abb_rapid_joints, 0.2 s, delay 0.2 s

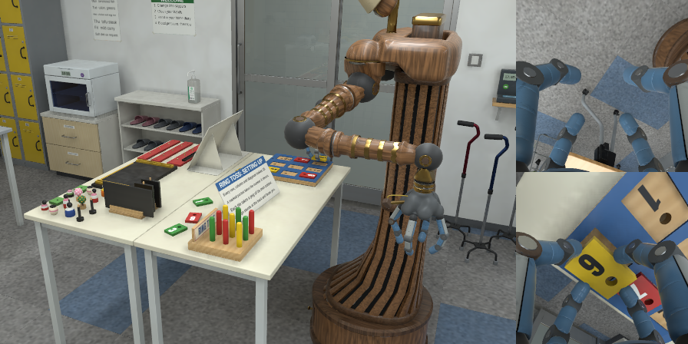R joints 79 84 -128 131 59 -67 61, 410 -359 831, 0 0 -100, 100 0 0, 77, tips 0 -47 179, 34 0 178, 0 49 178, -37 0 178. L joints 71 80 92 105 -79 -90 -10, -225 738 995, 0 0 -100, 97 -23 0, 80, tips 0 49 179, 49 0 179, 0 -50 179, -50 0 179. Torso joints 386. Base. Camera -315 2165 1755, 37 -85 -37, -92 -40 1
T_ROB_R: MoveAbsJ [78.6,84.3,-127.7,131.4,58.9,-67.0,61.3], vmax, fine, tool0;
T_ROB_R: g_MoveTo 77.0;
T_ROB_R: Set_thumb [0.0,-47.4,178.5];
T_ROB_R: Set_index [33.8,-0.3,178.4];
T_ROB_R: Set_middle [-0.1,49.2,178.2];
T_ROB_R: Set_ring [-36.9,-0.3,178.4];
T_ROB_L: MoveAbsJ [71.0,79.5,92.2,105.3,-79.2,-90.5,-9.5], vmax, fine, tool0;
T_ROB_L: g_MoveTo 79.6;
T_ROB_L: Set_thumb [0.0,49.5,179.0];
T_ROB_L: Set_index [49.1,0.0,178.8];
T_ROB_L: Set_middle [0.0,-49.7,178.9];
T_ROB_L: Set_ring [-49.7,0.0,178.9];
Set_torso [386.4];
Set_base [0.0,0.0,0.0];

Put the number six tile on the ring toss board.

T_ROB_R: MoveAbsJ [78.4,82.6,-129.3,130.0,56.9,-66.5,61.3], vmax, fine, tool0;
T_ROB_R: g_MoveTo 62.5;
T_ROB_R: Set_thumb [0.0,-39.9,176.1];
T_ROB_R: Set_index [22.1,-0.3,173.4];
T_ROB_R: Set_middle [0.0,38.0,174.9];
T_ROB_R: Set_ring [-26.6,-0.2,174.3];
T_ROB_L: g_MoveTo 79.5;
T_ROB_L: Set_thumb [0.0,49.3,179.6];
T_ROB_L: Set_index [49.5,0.0,178.9];
T_ROB_L: Set_middle [0.0,-49.4,178.9];
T_ROB_L: Set_ring [-49.4,0.0,178.9];
Set_base [-0.1,0.0,0.0];
